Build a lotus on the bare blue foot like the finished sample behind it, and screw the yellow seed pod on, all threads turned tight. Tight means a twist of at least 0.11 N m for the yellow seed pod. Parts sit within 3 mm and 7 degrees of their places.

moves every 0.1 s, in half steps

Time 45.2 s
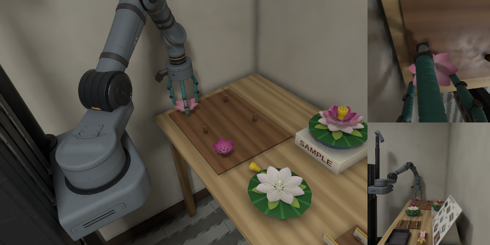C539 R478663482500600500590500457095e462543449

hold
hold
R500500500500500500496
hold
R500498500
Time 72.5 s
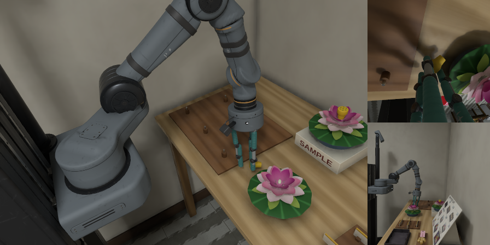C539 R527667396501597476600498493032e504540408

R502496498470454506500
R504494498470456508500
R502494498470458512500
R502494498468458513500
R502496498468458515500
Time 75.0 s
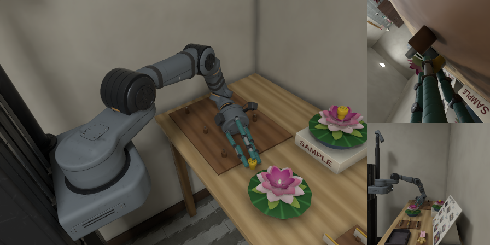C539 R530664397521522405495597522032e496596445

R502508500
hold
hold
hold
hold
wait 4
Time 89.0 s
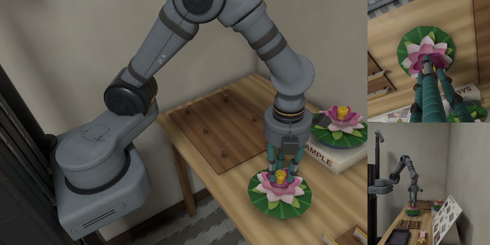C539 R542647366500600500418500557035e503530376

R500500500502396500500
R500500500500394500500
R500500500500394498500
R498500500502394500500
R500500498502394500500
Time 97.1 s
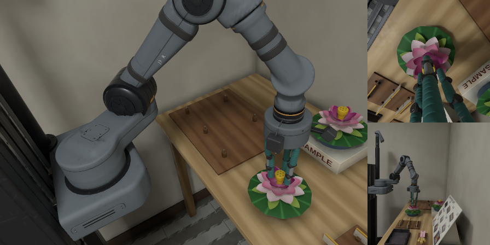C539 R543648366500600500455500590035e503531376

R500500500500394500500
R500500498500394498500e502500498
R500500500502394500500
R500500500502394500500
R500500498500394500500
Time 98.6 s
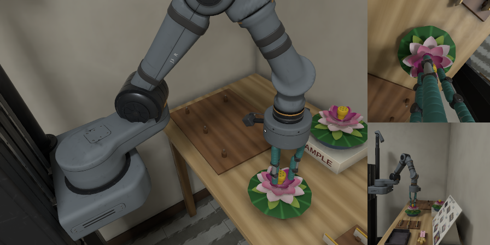C539 R543648366500600500528500404035e508526373

R500502500502394500500
R500502498502394500500
R500500500500394500500e502498498
R500498500500394500500
R500500500500394500500
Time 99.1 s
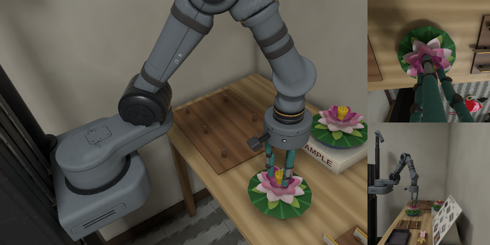C539 R543648366500600500596500471035e509525371

R500500498502394500500
R500500498502394500500
R498500500500394500500
R500500502500394500500
R500500502502400500500
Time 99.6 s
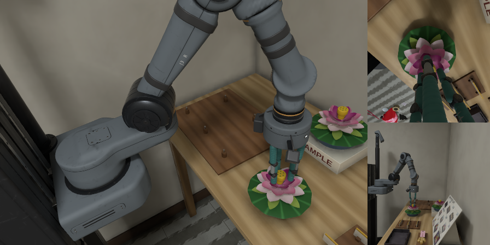C539 R542648366500600500583500556035e510524369

R500500498502438500500
R500500498
R500500502500498500500
hold
hold
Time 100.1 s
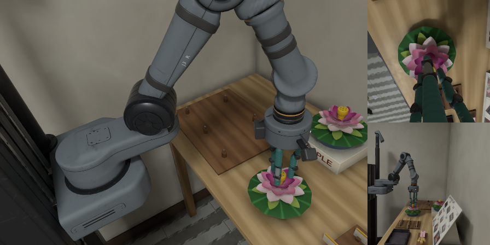C539 R543648366500600500556500583035e511524368

hold
R498500502500500500465
hold
hold
hold
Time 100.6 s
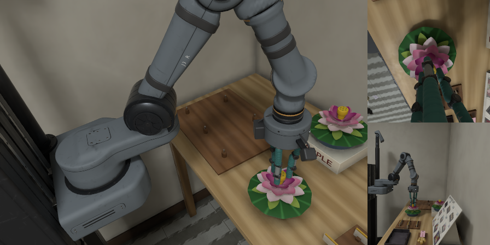C539 R542648366499600500556500583029e511524368

hold
hold
hold
hold
R500500502500508500500
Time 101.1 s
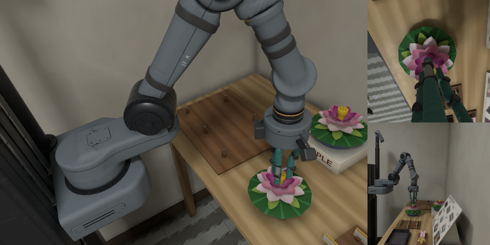C539 R542648366500600500557500582027e511524368

R500500502500544500500
R500500502500582500500
R500502502500604500500
R500502502500608500500
R500502502500606500500
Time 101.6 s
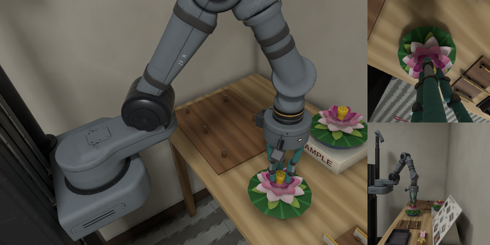C539 R542648366500600500599500517027e510525369

R500504502500606500500e492508514
R500504502500608500500
R500504502500608500500
R500504502500608500500
R500504504500608502500
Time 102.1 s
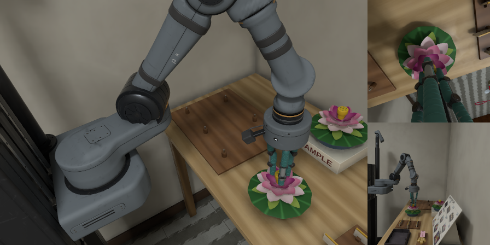C539 R542648366500600501568500427027e508526372

R500504504500608502500
R500504504500608500500
R500504504498608500500
R500504504498608500500
R500504504500606500500
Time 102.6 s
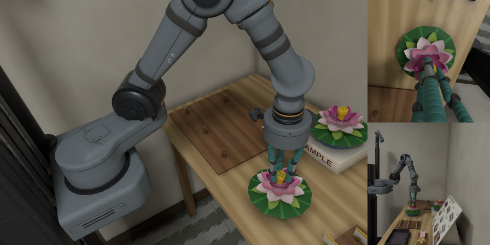C539 R542648366500600500476500403027e507527374

R500504504500608500500
R500504504500608500500
R500504504500606500500
R500504504500608500500
R500504504500608500500
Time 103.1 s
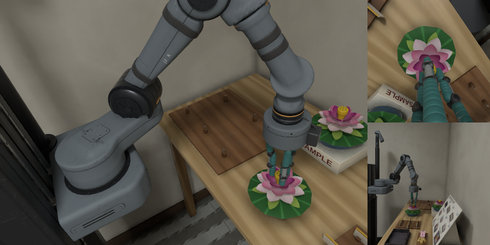C539 R542648366500600500406500467027e505529375

R500504504500608500500
R500504504500606502500
R500504504500608502500
R500504504500608500500
R500504504500606500500
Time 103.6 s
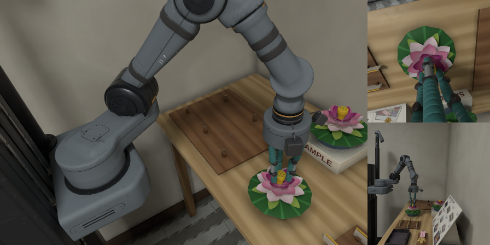C539 R542648366500600500420500560027e504530376

R500504504500606502500
R500502504500608502500
R500502504500608502500
R500502504500606502500
R500502504500600502500
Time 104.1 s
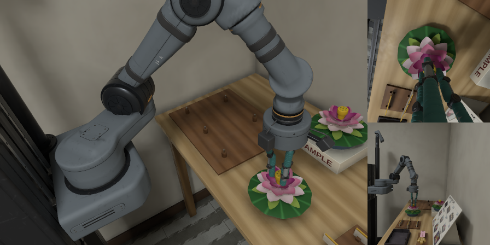C539 R542648366500600500506500600027e502531376

R500502504500564502500
R500502504500524502500
hold
hold
R500502504500500502510
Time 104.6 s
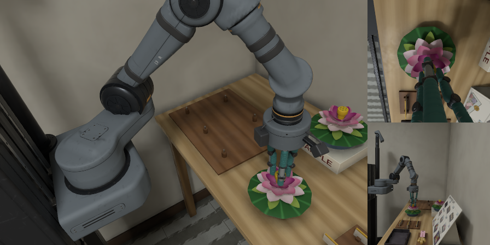C539 R542648366501600500525500597027e502532377

R502502504500500502508
hold
R500500500
R498498500500492500500
R498500500500456500500
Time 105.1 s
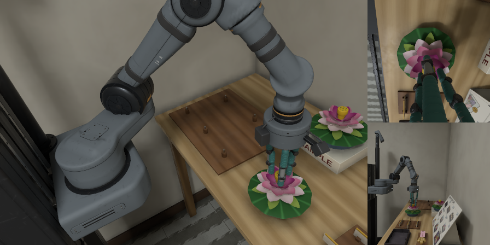C539 R542648367500600500518500598035e502532377

R500500500500418500500
R502500500502398500500
R500498498502394500500e498500498
R498500500502394500500
R498500500500394498500
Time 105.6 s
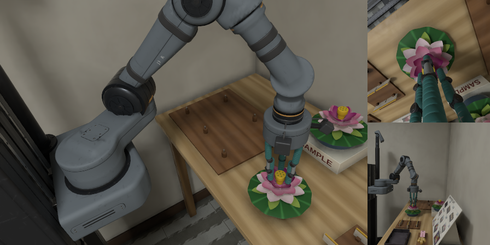C539 R542648367500600500431499573035e503531376

R502500500500394498500
R500500498500394500500
R500500500500394500500
R500500500502394500500
R500500500502394500500
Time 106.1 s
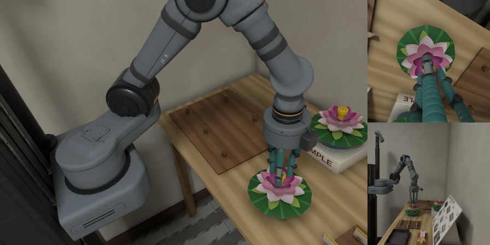C539 R542648367500600500401500483035e504530376

R500500498502394500500
R500500500500394500500
R500500500500394500500
R500500500502394500500
R500500500502394500500
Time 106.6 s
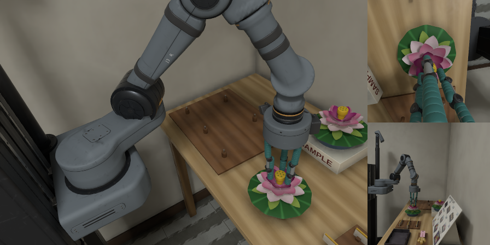C539 R542648367500600500461500408035e506528374

R500500500502394500500
R500500500500394500500
R500500500500394500500
R500500500502394500500
R500500500502394500500
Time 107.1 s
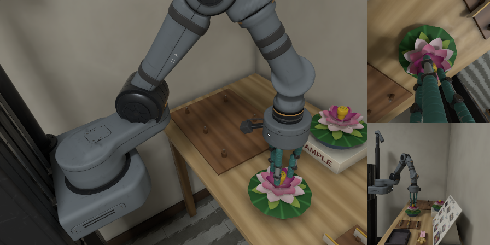C539 R542648367500600500555500417035e508526373

R500500500502394500500
R500502500500396500500
R500500500500396500500
R500500500502394500500
R500500498502394500500
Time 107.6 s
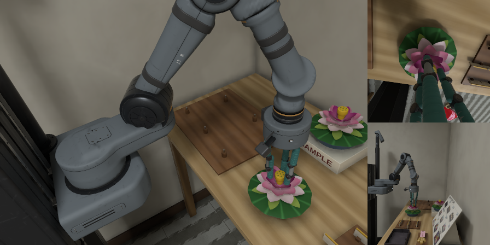C539 R542648367500600500600500490035e509525371

R498500498500394500500
R500500500500394500500
R500500502502394500500
R500500500502402500500
R500500498502440498500
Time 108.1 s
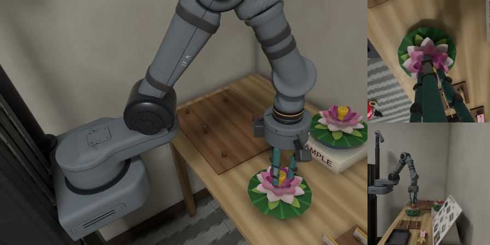C539 R542648367500600500560500580035e511524368

R500500500500478500500
R500500502500496500500
hold
hold
R500500498500502500465
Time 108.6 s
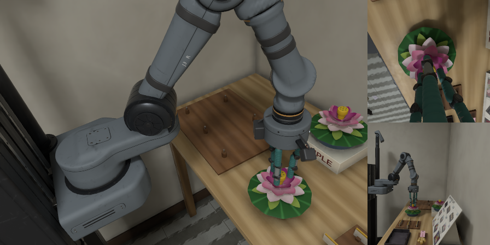C539 R542648367500600500557500582035e511524368

hold
R500500500500500500500
hold
hold
hold
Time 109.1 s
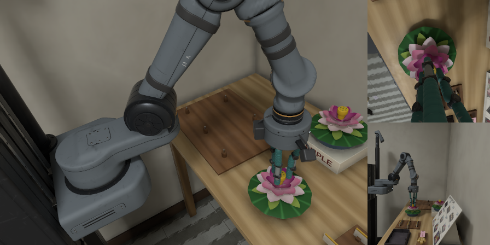C539 R542648366500600500557500582028e511524368

hold
hold
R500500502500508500500
R500500502500544500500e496504510
R500502502500582500500
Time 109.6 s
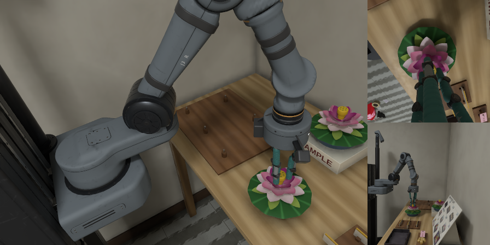C539 R542648366500600500573500568027e510524369

R500502502500602500500
R500502502500606500500
R500504502500608500500
R500504502500608502500
R500504502500608502500
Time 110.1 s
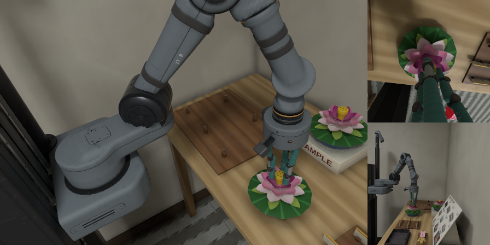C539 R542648366500600500597500477027e509525371

R500504502500606500500
R500504502500606500500
R500504502500606500500
R500504502500608500500
R500504504500606500500
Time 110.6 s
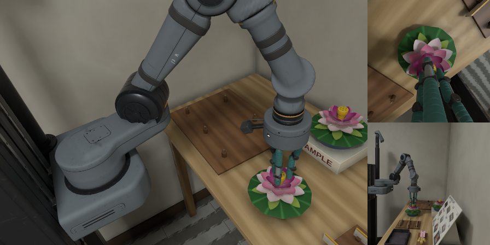C539 R542648366500600500534500406027e508527372

R500504504500606500500
R500504504500606502500
R500504504500608502500
R500504504500608500500
R500504504498608500500
